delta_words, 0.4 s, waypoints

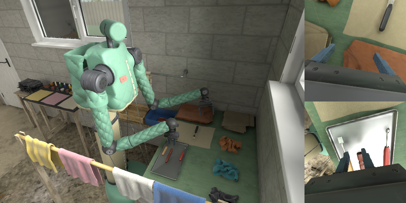R 97 1110 1119, 1 100 3, 92 0 -39, 34. L 458 1061 1435, 11 91 -41, -92 25 30, 110. Base. Camera 1974, -3 53 85, 100 6 0

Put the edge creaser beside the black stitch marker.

R left 57 up 3 near 36 tipnear 2 tipleft 1 L right 0 B500500500
